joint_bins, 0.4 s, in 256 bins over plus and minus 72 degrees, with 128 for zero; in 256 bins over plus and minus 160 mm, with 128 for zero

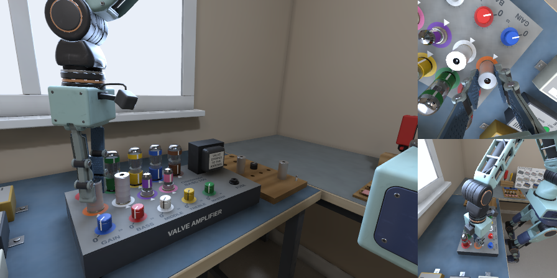R joints -18 48 25 91 -26 47 3, 470 323 104, 0 1 -100, -78 62 1, 27. Torso joints 388. Base. Camera 51 382 297, 76 -60 -24, -61 -79 5

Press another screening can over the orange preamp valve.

128 127 128 128 128 129 128 26 128 128 128 128
